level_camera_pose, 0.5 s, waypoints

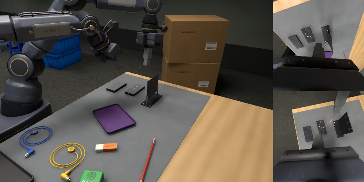R -72 306 773, 41 83 38, 74 -6 -66, 0. L 45 296 798, -8 97 -22, 61 -13 -78, 0. Camera 1240, 0 48 88, 100 -1 0
R482576443541583538574494434000 L511574449492597478561487422000

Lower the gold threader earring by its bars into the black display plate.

R504576434554570546569494428000 L531572429493596474547480414000
